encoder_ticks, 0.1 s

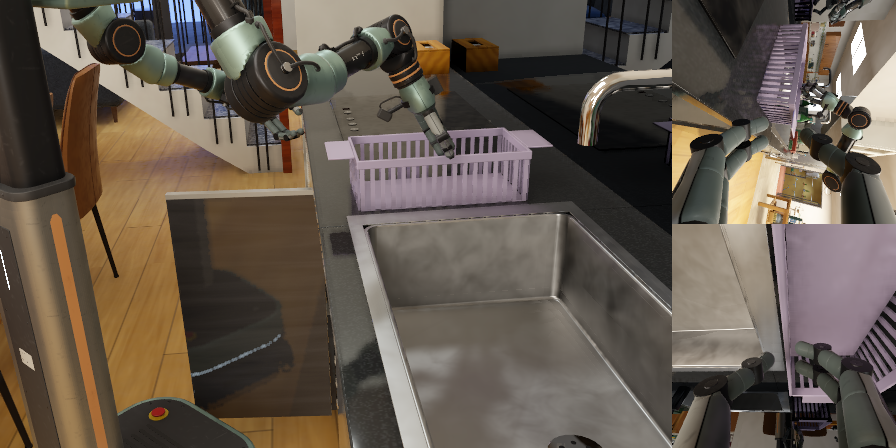R joints 1 30 100 7 -83 -40, 489 -475 700, 29 -37 -88, 72 69 -5, 22, tips 0 -19 144, 12 20 146, -12 20 146. L joints 26 -7 41 73 -83 68, 507 -62 693, -5 -98 -21, -1 -21 98, 34, tips 0 26 146, 12 -25 147, -12 -25 147. Torso joints 853. Camera -606 -1155 1086, 69 61 -39, 65 -76 -4
2054,2392,3181,2132,1103,1593,22,0,-19,144,12,20,146,-12,20,146,2348,1968,2513,2880,1104,2824,34,0,26,146,12,-25,147,-12,-25,147,853

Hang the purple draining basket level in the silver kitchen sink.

2065,2379,3142,2122,1133,1583,13,0,-12,142,12,14,145,-12,14,145,2348,1969,2513,2880,1103,2824,34,0,27,146,12,-25,147,-12,-25,147,853
